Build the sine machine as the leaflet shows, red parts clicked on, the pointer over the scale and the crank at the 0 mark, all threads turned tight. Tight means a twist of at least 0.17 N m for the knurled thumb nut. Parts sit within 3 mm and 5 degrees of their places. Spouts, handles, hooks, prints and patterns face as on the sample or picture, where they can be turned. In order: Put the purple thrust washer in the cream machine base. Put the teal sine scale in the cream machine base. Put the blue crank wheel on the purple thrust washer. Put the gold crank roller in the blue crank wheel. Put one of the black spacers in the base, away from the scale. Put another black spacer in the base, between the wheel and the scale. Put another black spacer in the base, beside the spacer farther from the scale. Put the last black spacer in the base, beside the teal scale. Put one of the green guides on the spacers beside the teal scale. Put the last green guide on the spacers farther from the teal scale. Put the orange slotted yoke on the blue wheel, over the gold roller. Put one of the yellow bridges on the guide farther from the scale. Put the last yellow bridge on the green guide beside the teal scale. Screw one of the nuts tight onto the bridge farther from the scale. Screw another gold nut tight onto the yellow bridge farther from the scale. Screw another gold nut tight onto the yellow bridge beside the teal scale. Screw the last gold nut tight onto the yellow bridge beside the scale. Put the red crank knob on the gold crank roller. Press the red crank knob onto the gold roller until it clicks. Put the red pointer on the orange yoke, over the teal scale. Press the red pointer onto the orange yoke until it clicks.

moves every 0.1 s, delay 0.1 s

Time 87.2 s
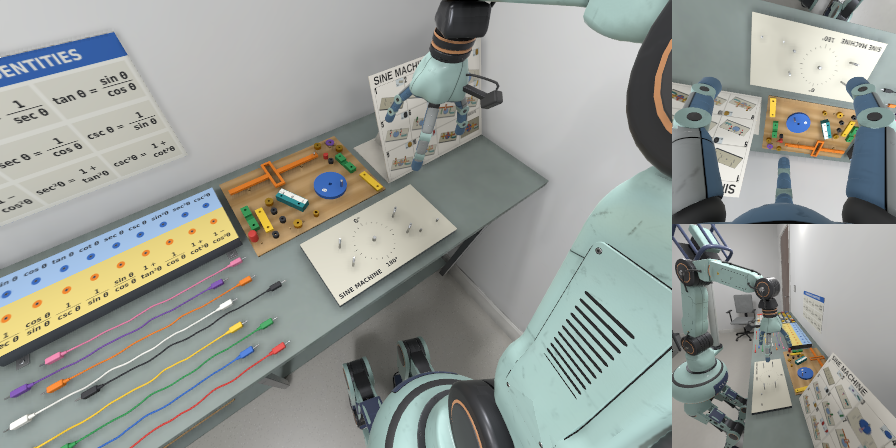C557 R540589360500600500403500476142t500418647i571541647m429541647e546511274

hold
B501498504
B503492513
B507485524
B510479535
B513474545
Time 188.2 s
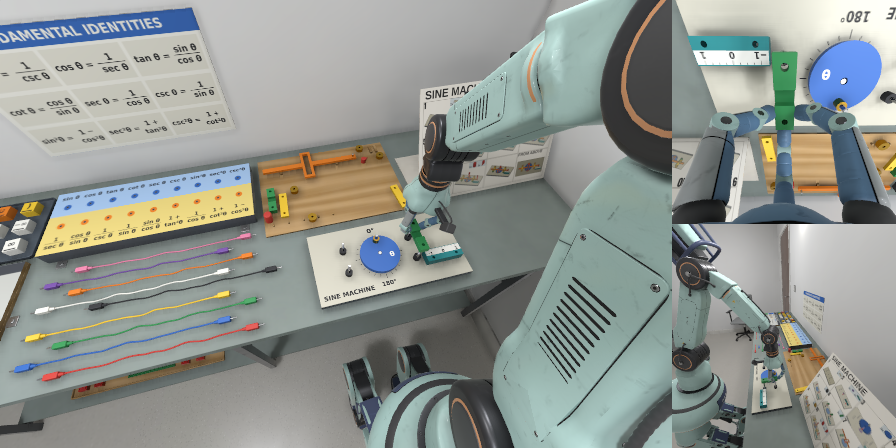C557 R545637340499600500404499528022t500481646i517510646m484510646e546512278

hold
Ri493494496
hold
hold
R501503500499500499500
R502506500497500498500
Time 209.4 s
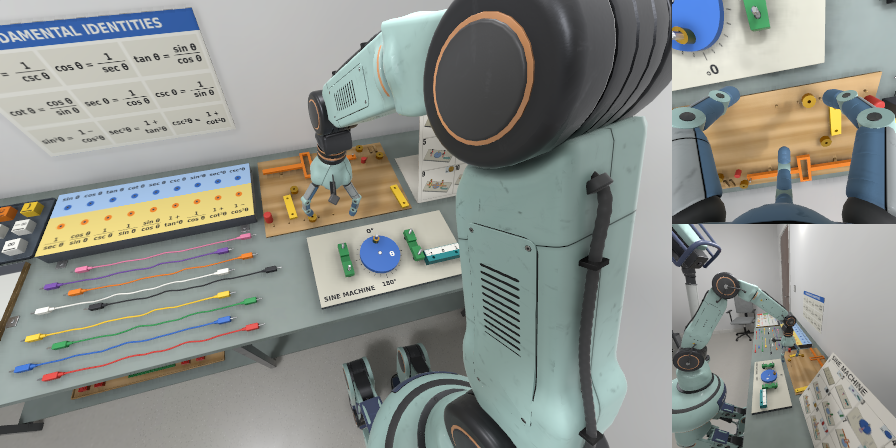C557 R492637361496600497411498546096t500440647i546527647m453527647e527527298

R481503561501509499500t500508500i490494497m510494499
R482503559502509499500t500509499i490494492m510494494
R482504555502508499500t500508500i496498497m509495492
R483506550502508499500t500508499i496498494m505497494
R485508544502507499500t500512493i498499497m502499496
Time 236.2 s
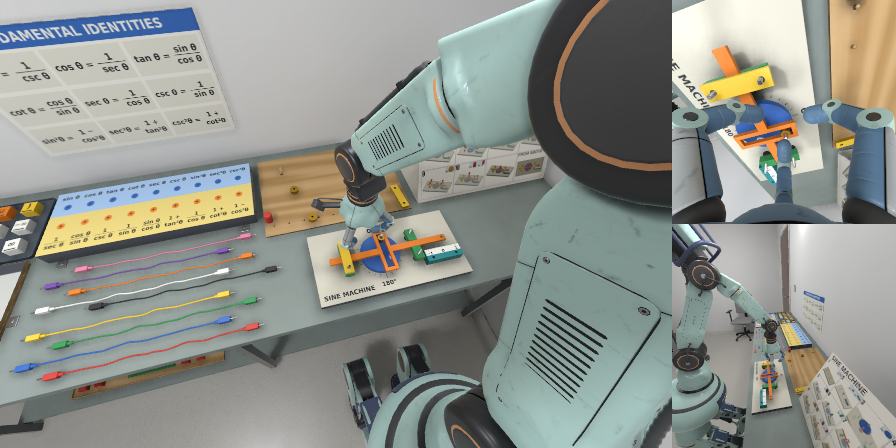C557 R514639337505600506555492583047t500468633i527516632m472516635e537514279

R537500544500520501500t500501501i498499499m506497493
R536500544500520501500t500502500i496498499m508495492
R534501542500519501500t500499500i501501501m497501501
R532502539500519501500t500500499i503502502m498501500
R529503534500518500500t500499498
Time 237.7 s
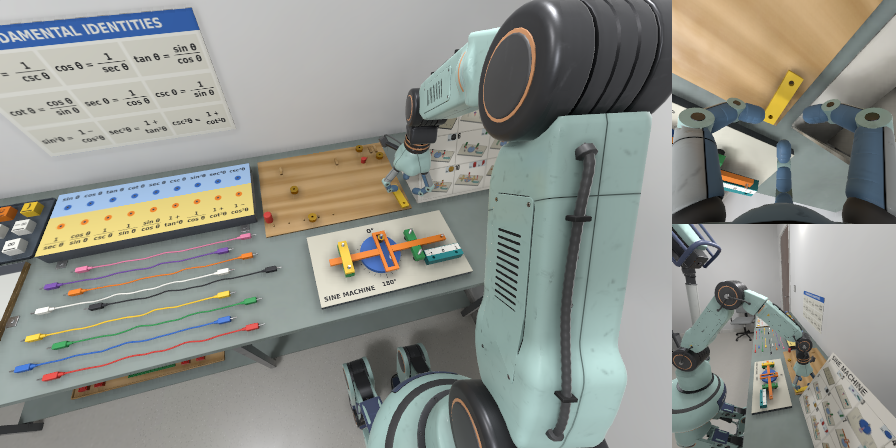C557 R546647376504600501594496533046t500469632i527516633m473515633e545531306

R500501500500501500500
R499507502500501499500
R498513503
R499516503
R500517501
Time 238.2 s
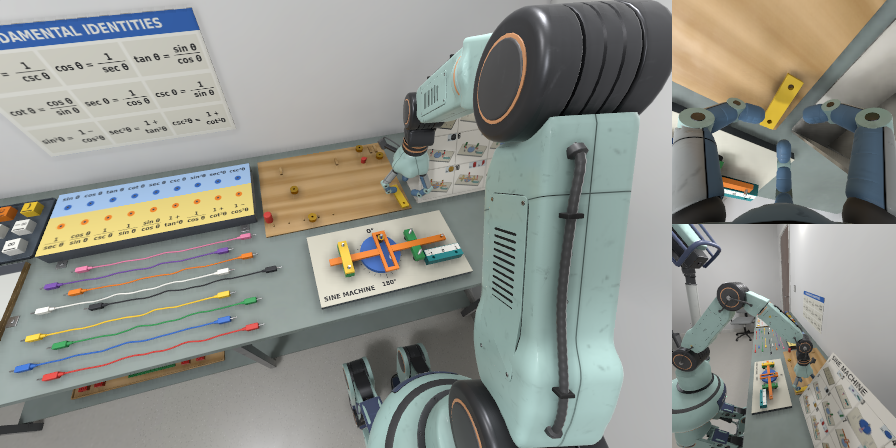C557 R546650377505600501595495532046t500469632i527516633m473515633e545533308

R500517500
R500515500
R500511500
R500506500
hold
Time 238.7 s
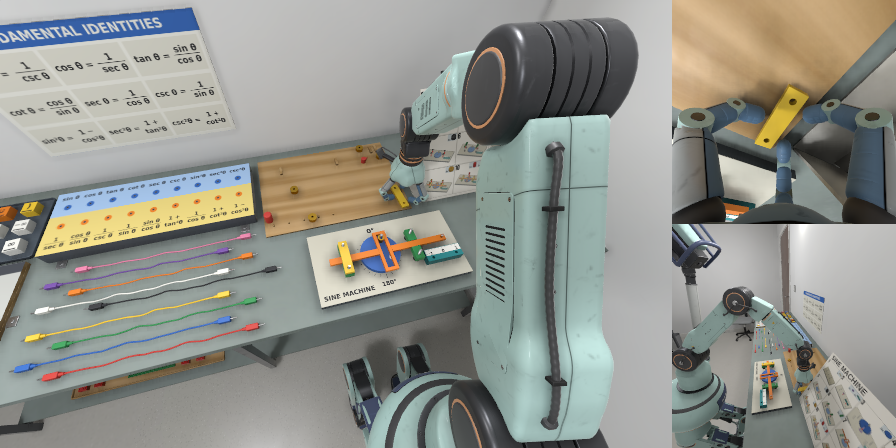C557 R546658377505600501595495532046t500469632i527516633m473515633e545537312

hold
Rt500503501i495497500m505497500
hold
hold
Rt500506500i495497499m505497499
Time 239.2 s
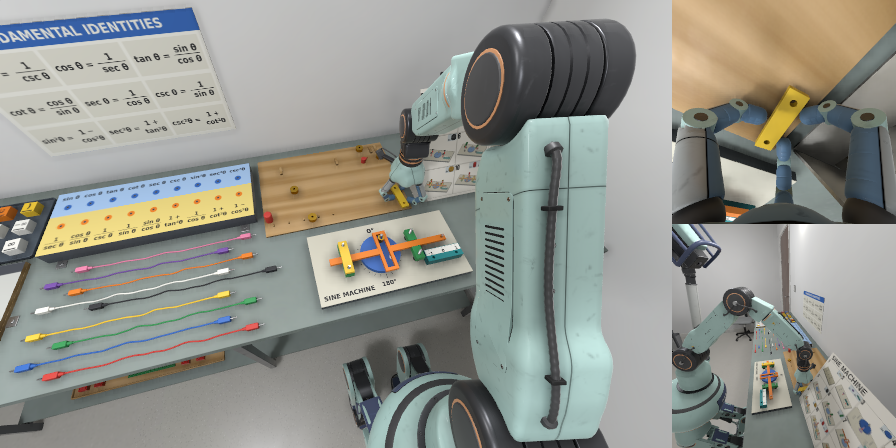C557 R546659377504600501595495532038t500471632i523513633m477513633e545537312

Ri495497500m505497500
hold
Rt500498500i496497500m502499500
R500501500i495497499m499500499
Ri495497499
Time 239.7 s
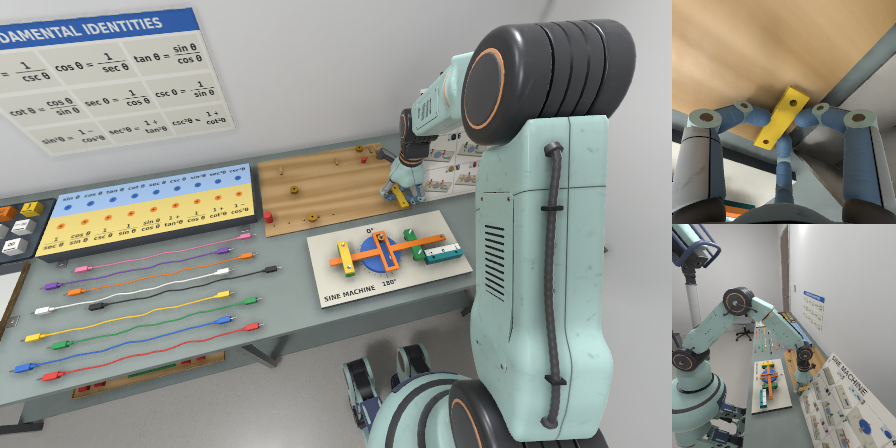C557 R546659377504600501595495532029t500475632i518511633m481511633e545537312

Rt500501500i499499499m502499499
Rt500504499i498498498m505497498
Rt500506498i496497496m508496496
Rm506496497
Rt500506498i495496497
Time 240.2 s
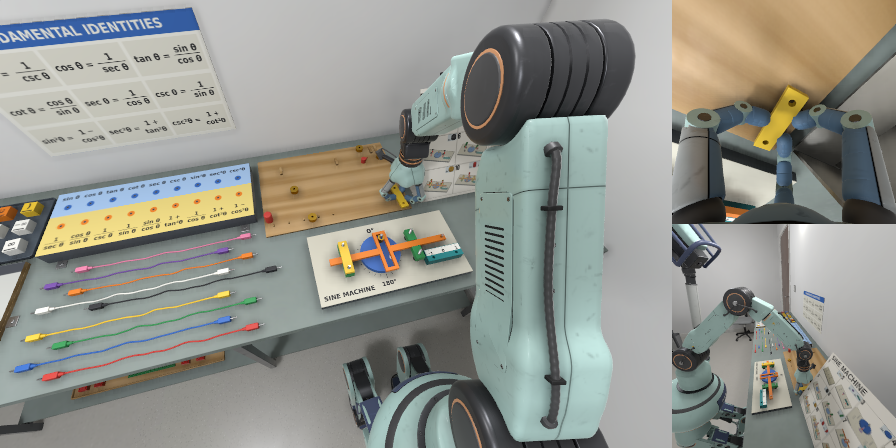C557 R546659377504600501595495532024t500475632i515510632m485510631e545537312

Rm502496499
Ri497495498
Ri496496497m504496498
R500500499
R500495495500501500500
R501488488
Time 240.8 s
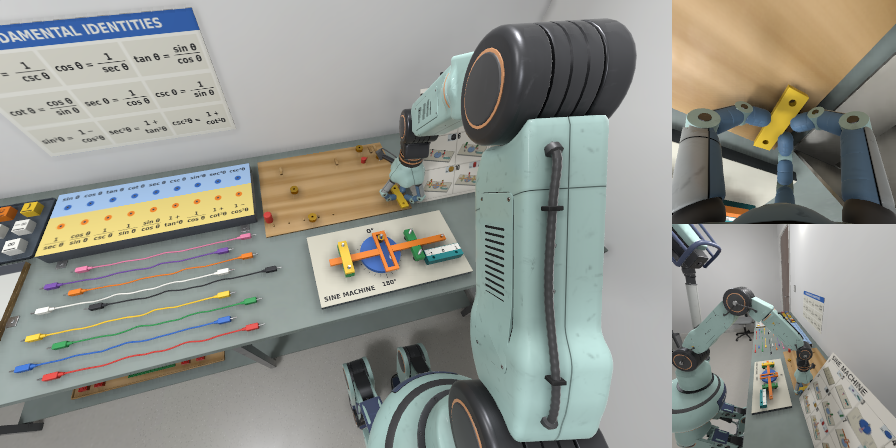C557 R546659377505600501595495532021t500476632i512510631m487510631e545537312

R501478479500501500500
R502472469500502500500
R502470459500502500500
R503471451499502500500
R503476448499503501500
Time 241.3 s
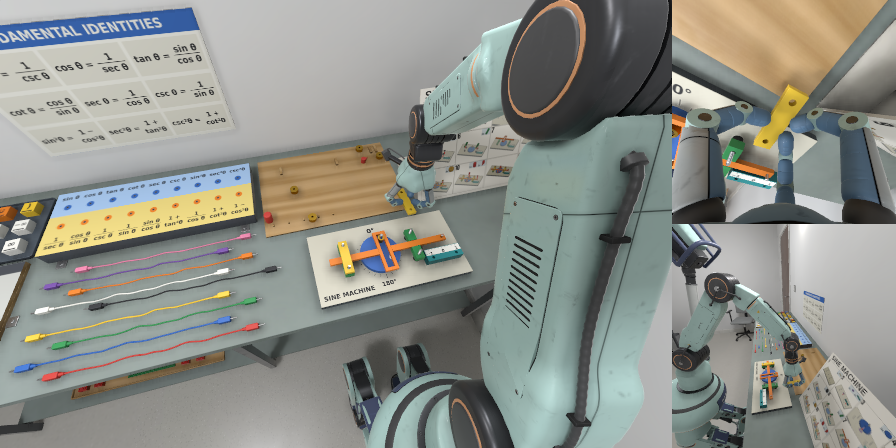C557 R547645361504600502596495529020t500476632i511510630m488510631e545524299

R503483449499503501500
R502490456499503500500
R502495462
R502499472499502500500
R501502481
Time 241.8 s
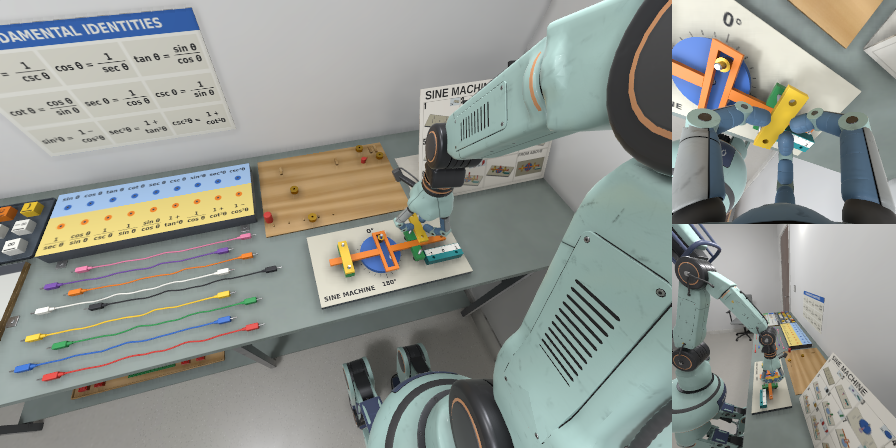C557 R549638337504600502597496525020t500476632i511510630m488510631e546512278

R500505489
R500506495
R500506498
R500505500
hold
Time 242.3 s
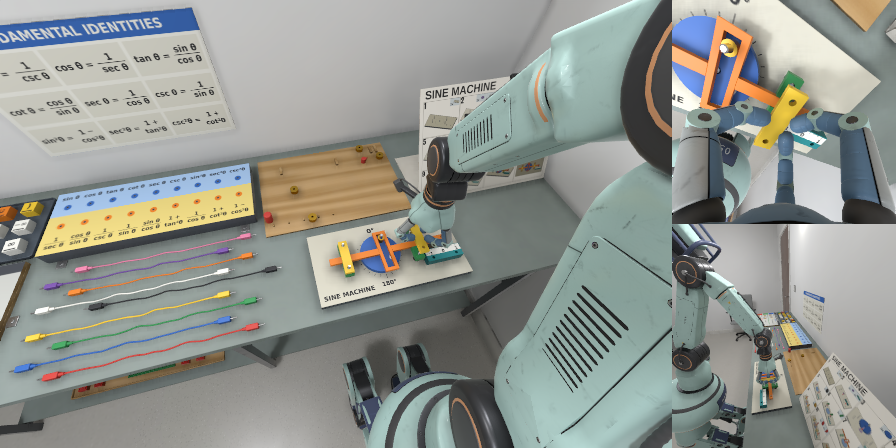C557 R549641332504600501597496524020t500476632i511510630m488510631e546511275

R500501500
hold
hold
R501503502500500497500
R500505503500500495500
R499505502
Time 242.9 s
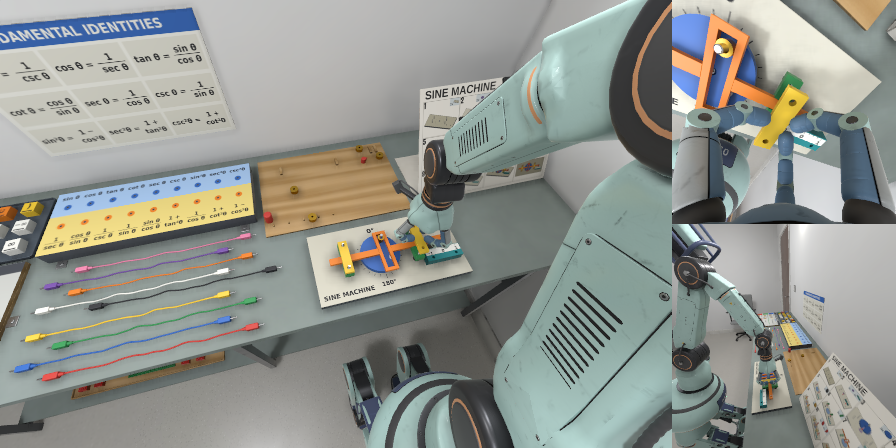C557 R549642333507600501597493524020t500476632i511510630m488510631e546512277

R500504501501499499500
R501503500
R500503500500500500500
R500504500
R500504500
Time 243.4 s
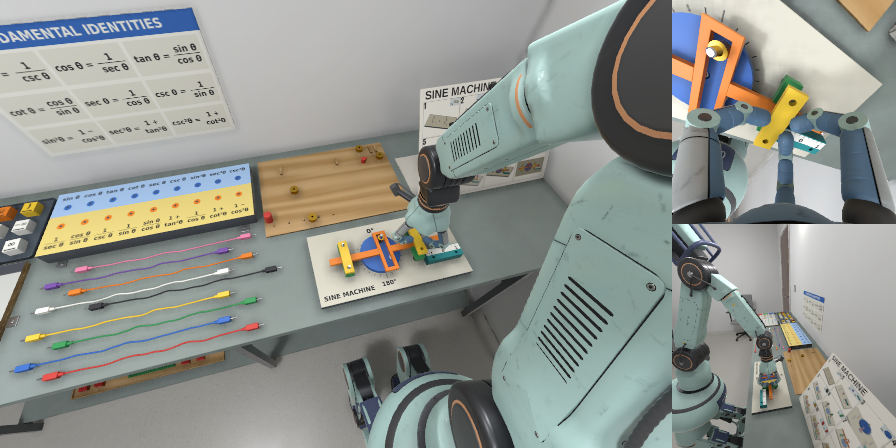C557 R549645333508600501597491524020t500476632i511510630m488510631e545513279

hold
hold
hold
R500504500
R500507500
R500507501
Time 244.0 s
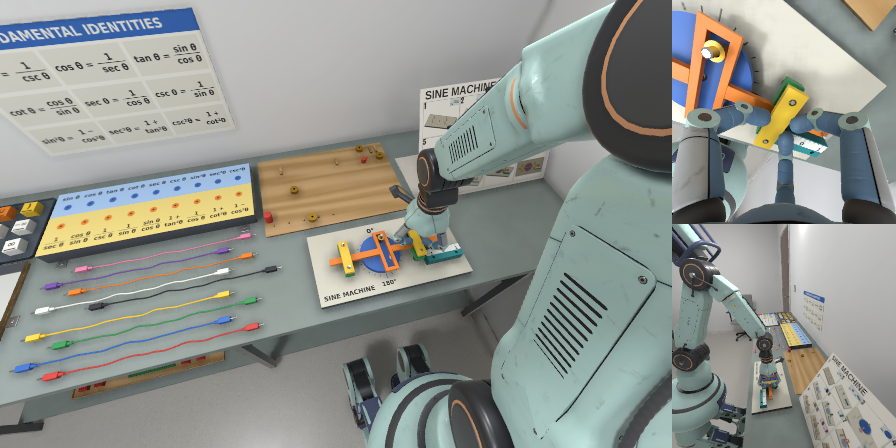C557 R549647333508600501597492524020t500476632i511510630m488510631e545513280

R500505501
R501504500
Rt500505498i499496498m501497498
R500501500t500502499i503498500m498499500
Rt500498500i510502501m491503501
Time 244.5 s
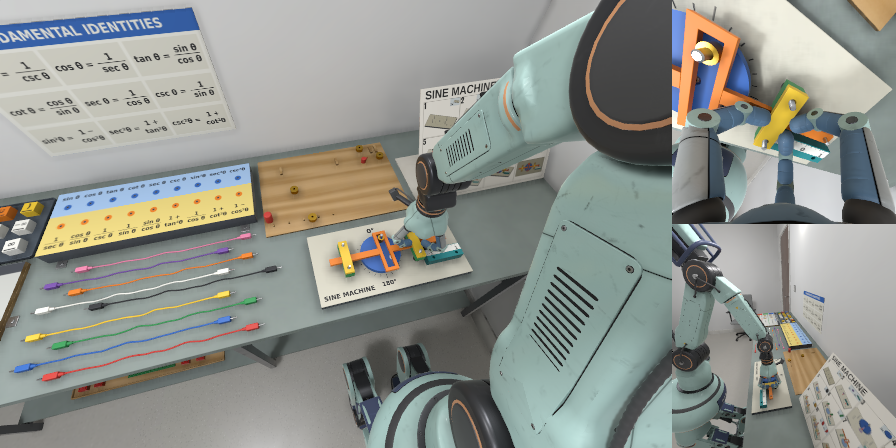C557 R549649333508600501597491524020t500476632i511510630m488510630e545514283

Rt500495500i514505502m487505502
Rt500495500i514506502m487506502
Rt500496501
Rt500497502i504502501m496502501
R500499500t500497501m499500500
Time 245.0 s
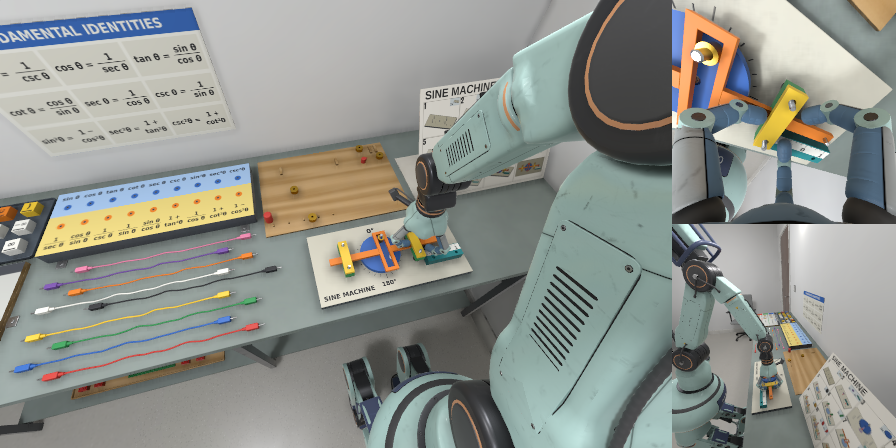C557 R549649333508600501597492524043t500471632i526515632m474515632e545514283

R500495500
R500490500
R500482499t500501500
R500475500
R500476500
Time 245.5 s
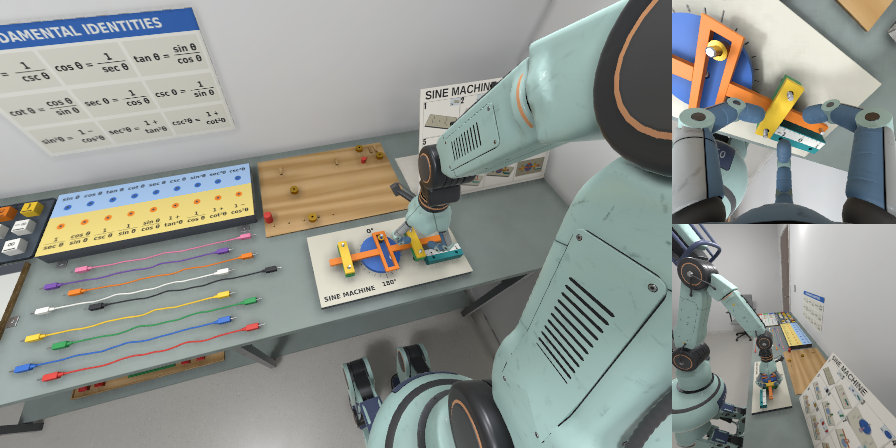C557 R549643333508600502597491524045t500469633i526515633m474515633e545513279

R500483500
R500491500
hold
hold
hold
Rt500498502i501501502m498501502
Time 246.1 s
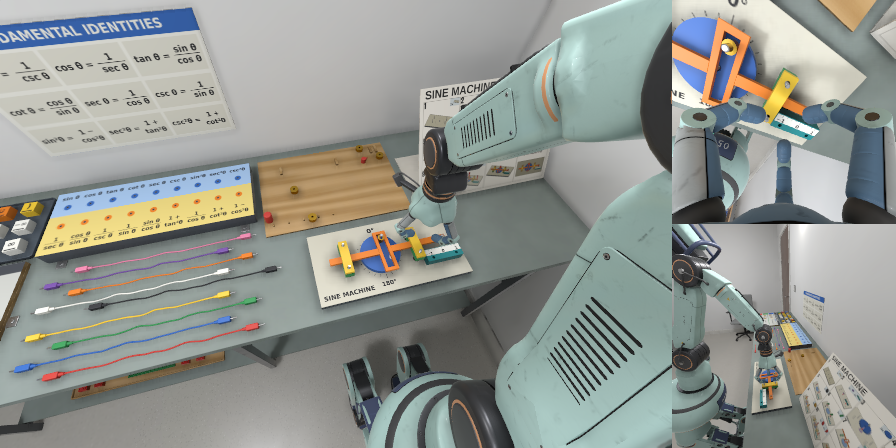C557 R549636333508600501597492524045t500470633i526515633m474515633e546510272

Rt500488510i511506510m489506510
Rt500469515i527516515m472516515
Rt500456511i537521512m463521512
Rt500462504i533519505m467519505
Rt500477499i521512499m479512499
hold
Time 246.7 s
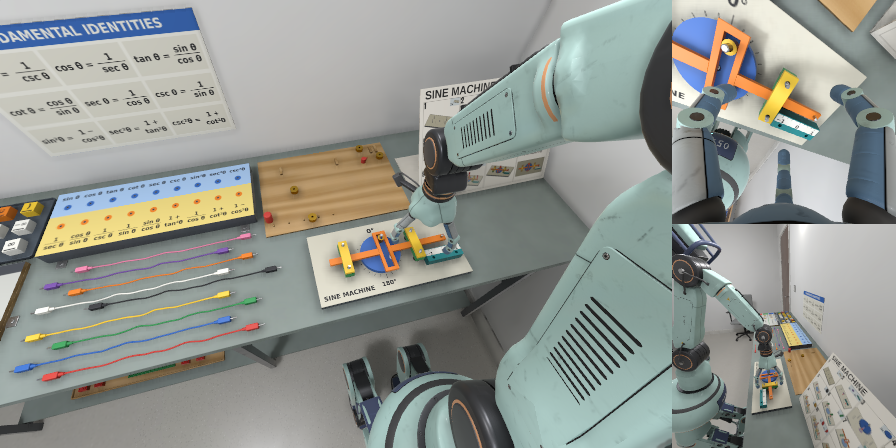C557 R549636333508600501597491524135t500424648i565538648m435538648e546510273

Rt500497499
hold
R498499501500498500500t500512500i490494500m510494500
R494496502499492500500t500513500
R486495505498483500500t500511500i491495500m510495500
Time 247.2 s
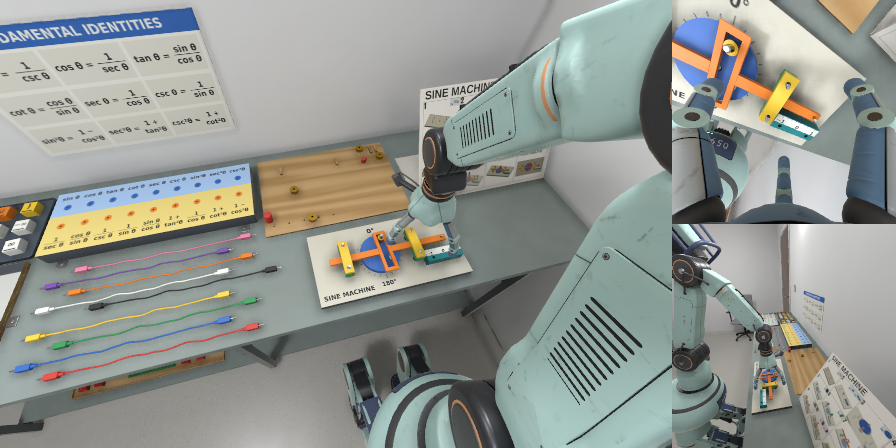C557 R548636334508600501595492529129t500428647i563536648m437536647e546510272

R478497508498475500500t500507499i492495499m509495499
R470500511497466501500t500505499i491495499m509495499
R463501514497458501500t500505500i491495500m510494500
R458501515497454501500t500506500i490494500m511494500
R455501516497451502500t500507500i490494500m511494500
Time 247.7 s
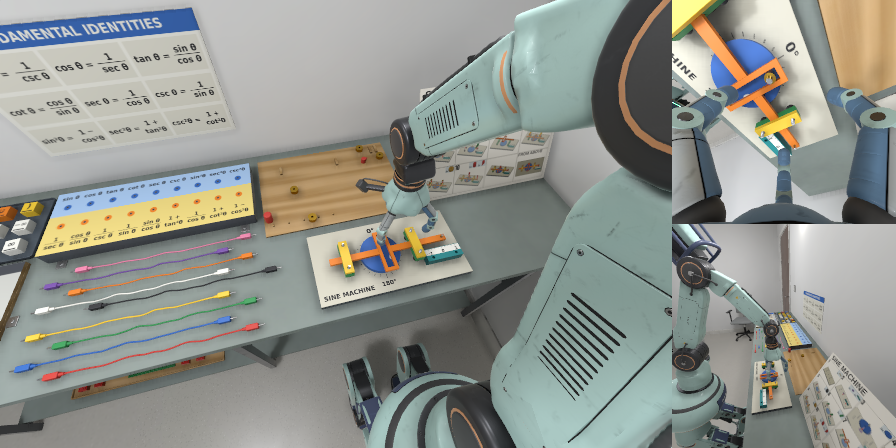C557 R531635340507600501556495583103t500437647i551529647m451529647e542512278

R453501516497451502500t500508500i490494500m510494500
R454501516497452501500t500508500i490494500m510494500
R454502517498452501500t500508500i490494500m510494500
R453502518498452502500t500508500i490494500m510494500
R454501517498452502500t500508500i489494500m510494500
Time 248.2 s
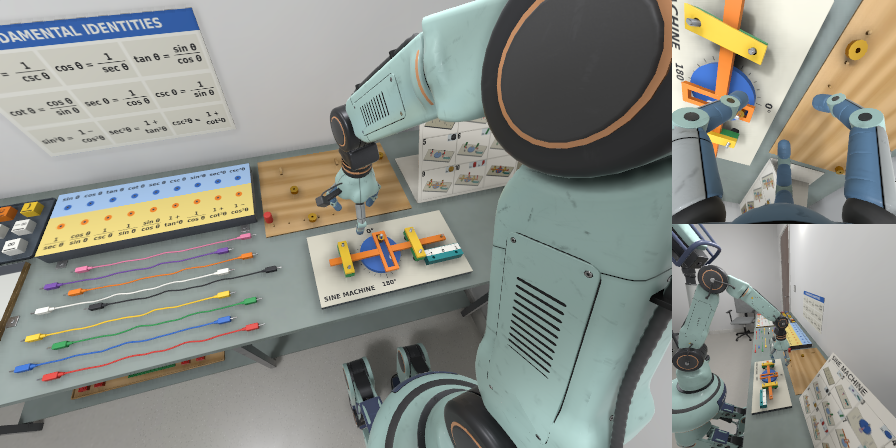C557 R507636348504600501476500597075t500448647i537521647m464521647e535517285

R456501516499452502500t500512500i489494500m510494500
R460503514499455502500t500512500i489494500m510494500
R466504512499460502500t500512500i495497500m504497500
R474507510500467502500t500512500i495497500m504498500
R481510507500476501500t500512500m502499500
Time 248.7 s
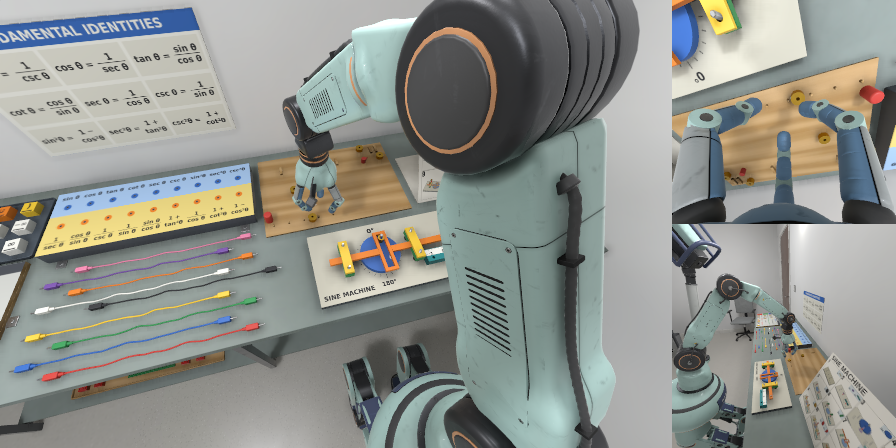C557 R485638356501600500410501544043t500467647i524514647m476514647e524526295

R488511504500484501500t500502499i494496498m506497498
R494512502500491501500t500504500i499499500m501499500
R497510501t500503499i497498499m503498499
R499507501t500507499i494497498m506497498
R500504500t500501500i499500500m501500500
